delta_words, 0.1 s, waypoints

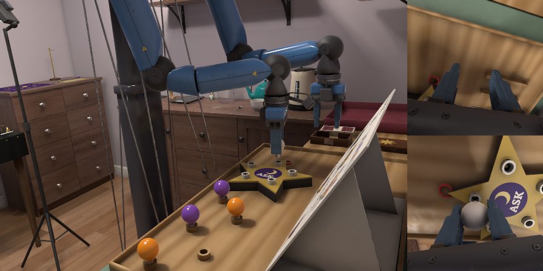R 189 324 923, 0 100 0, -32 0 -95, 39. L 358 288 1008, -1 100 0, 89 0 -47, 48. Base. Camera 417, -2 29 96, 100 7 0

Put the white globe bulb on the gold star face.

R right 2 down 6 cw 1 close 4 L up 1 B500500500
